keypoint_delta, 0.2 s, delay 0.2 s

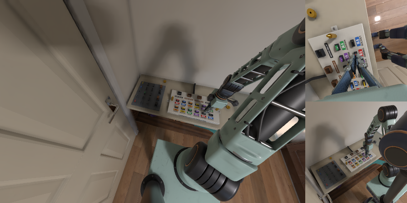R 375 632 327, 0 100 0, -26 0 -97, 3. Base. Camera 701, 0 84 54, 100 0 0

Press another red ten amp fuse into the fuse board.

R498515500499500496502500504 B500500500
